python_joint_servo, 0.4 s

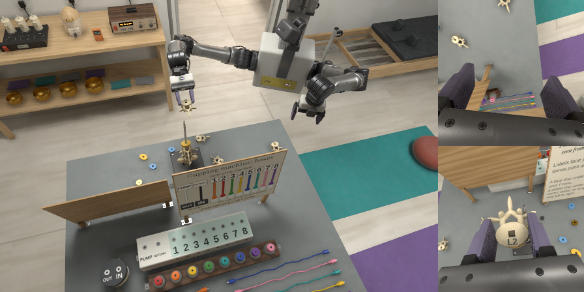R joints 135 61 -107 79 -65 58 -8, 609 -419 417, 77 38 -51, 44 -90 0, 44. L joints 129 12 -100 56 -57 109 -133, 560 80 393, 0 0 -100, 0 100 0, 94. Torso joints 336. Base. Camera 1340 -191 1258, -54 -5 -84, -18 98 5
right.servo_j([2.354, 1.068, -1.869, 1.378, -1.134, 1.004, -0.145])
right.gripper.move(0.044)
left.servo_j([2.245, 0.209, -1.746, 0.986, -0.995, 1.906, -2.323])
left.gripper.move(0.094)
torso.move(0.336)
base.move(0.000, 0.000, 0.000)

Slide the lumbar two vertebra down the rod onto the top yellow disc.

right.servo_j([2.308, 1.013, -1.854, 1.292, -1.113, 0.992, -0.187])
right.gripper.move(0.033)
